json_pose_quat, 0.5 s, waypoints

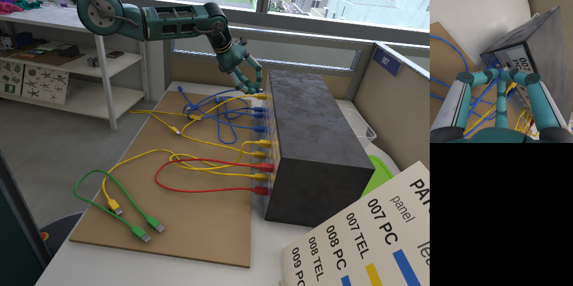R 613 -140 122, 51 -48 -71, -34 -87 35, 9, tips 0 -15 151, 7 4 148, -13 7 151. Base. Camera 35 -687 442, 52 64 -57, 81 -59 7
{"arm": {"position": [0.613, -0.140, 0.122], "rotation": [0.226, 0.920, -0.108, 0.303], "gripper": 0.009, "thumb": [0.000, -0.015, 0.151], "index": [0.007, 0.004, 0.148], "middle": [-0.013, 0.007, 0.151]}, "base": [0.000, 0.000, 0.000]}

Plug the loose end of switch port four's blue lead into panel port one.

{"arm": {"position": [0.622, -0.147, 0.122], "rotation": [0.214, 0.928, -0.109, 0.286], "gripper": 0.000, "thumb": [-0.001, -0.006, 0.146], "index": [0.007, 0.004, 0.149], "middle": [-0.005, -0.004, 0.145]}}
